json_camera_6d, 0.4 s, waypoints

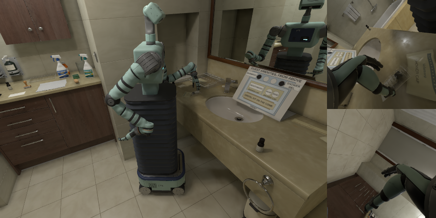R -275 186 1183, -65 0 76, -63 56 -54, 81, tips 13 -10 103, 18 89 104, 3 90 105. L 303 -198 1557, 6 87 49, -39 -43 81, 64, tips 13 -1 105, 18 -77 106, 3 -77 106. Base. Camera 1028, -6 -86 -50
{"right": {"position": [-0.275, 0.186, 1.183], "rotation": [0.428, 0.827, 0.365, -0.630, 0.562, -0.535], "gripper": 0.081, "thumb": [0.013, -0.010, 0.103], "index": [0.018, 0.089, 0.104], "middle": [0.003, 0.090, 0.105]}, "left": {"position": [0.303, -0.198, 1.557], "rotation": [-0.918, 0.245, -0.310, -0.390, -0.434, 0.812], "gripper": 0.064, "thumb": [0.013, -0.001, 0.105], "index": [0.018, -0.077, 0.106], "middle": [0.003, -0.077, 0.106]}, "base": [0.000, 0.000, 0.000]}

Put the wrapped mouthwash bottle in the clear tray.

{"right": {"position": [-0.275, 0.186, 1.183], "rotation": [0.427, 0.827, 0.366, -0.631, 0.562, -0.535], "gripper": 0.081, "thumb": [0.013, -0.010, 0.103], "index": [0.018, 0.089, 0.104], "middle": [0.003, 0.090, 0.105]}, "left": {"position": [0.309, -0.155, 1.582], "rotation": [-0.915, 0.248, -0.318, -0.399, -0.435, 0.807], "gripper": 0.064, "thumb": [0.013, -0.001, 0.105], "index": [0.018, -0.078, 0.106], "middle": [0.003, -0.077, 0.106]}, "base": [0.000, 0.000, 0.000]}
